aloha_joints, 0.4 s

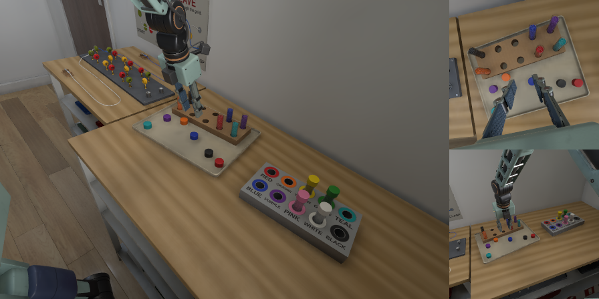R joints -41 41 -5 93 -2 30 15, 533 366 112, 28 13 -95, 42 -91 0, 43. Torso joints 369. Base. Camera 287 -248 517, 41 64 -65, 89 -45 10
[-0.723, 0.712, -0.087, 1.616, -0.031, 0.515, 0.261, 0.31, 0.369, 0.000, 0.000, 0.000]

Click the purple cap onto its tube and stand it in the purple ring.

[-0.875, 0.812, -0.089, 1.526, -0.055, 0.497, 0.349, 0.31, 0.369, 0.000, 0.000, 0.000]
